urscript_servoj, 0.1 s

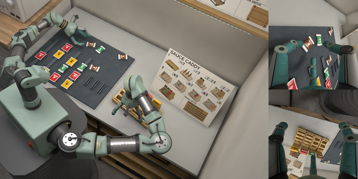R joints 91 47 -73 123 -128 131 120, 402 -206 238, 0 0 -100, 0 100 0, 142, tips 0 -82 147, 71 41 147, -71 41 147. L joints 53 53 -50 48 -80 74 -99, 629 431 72, 51 -62 -60, 39 -46 80, 62, tips 0 39 146, 34 -20 147, -34 -20 147. Torso joints 346. Base. Camera -181 -671 1575, 43 34 -84, 71 -70 9
servoj([1.5851, 0.8155, -1.2753, 2.1472, -2.2306, 2.2940, 2.0887]) # right
rq_move(0) # right
set_thumb([0.000, -0.082, 0.147]) # right
set_index([0.071, 0.041, 0.147]) # right
set_middle([-0.071, 0.041, 0.147]) # right
servoj([0.9329, 0.9296, -0.8785, 0.8393, -1.3943, 1.2944, -1.7305]) # left
rq_move(143) # left
set_thumb([0.000, 0.039, 0.146]) # left
set_index([0.034, -0.020, 0.147]) # left
set_middle([-0.034, -0.020, 0.147]) # left
set_torso([0.346])
set_base([0.000, 0.000, 0.0000])

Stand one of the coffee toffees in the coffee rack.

servoj([1.5865, 0.8166, -1.2745, 2.1479, -2.2295, 2.2951, 2.0881]) # right
servoj([0.9322, 0.9180, -0.8801, 0.8255, -1.3962, 1.2890, -1.7374]) # left
rq_move(144) # left
set_middle([-0.033, -0.019, 0.147]) # left
set_base([0.000, 0.000, -0.0002])
